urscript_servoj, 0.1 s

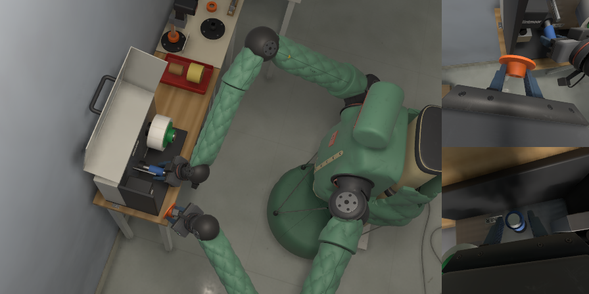R joints 127 -7 -127 97 -108 60 -65, 796 241 59, 74 -4 -67, 5 100 0, 50. L joints 65 80 -49 126 -100 67 23, 690 409 136, 61 -26 -74, -39 -92 0, 37. Torso joints 471. Base. Camera 538 778 1768, 3 -38 -93, -97 -22 6
servoj([2.2121, -0.1141, -2.2104, 1.6955, -1.8786, 1.0410, -1.1417]) # right
rq_move(138) # right
servoj([1.1340, 1.3978, -0.8467, 2.1968, -1.7400, 1.1678, 0.4001]) # left
rq_move(170) # left
set_torso([0.471])
set_base([0.000, 0.000, 0.0000])

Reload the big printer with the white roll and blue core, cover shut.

servoj([2.2463, -0.1125, -2.1946, 1.7414, -1.8624, 1.0548, -1.1104]) # right
rq_move(193) # left
set_base([0.000, 0.000, -0.0003])
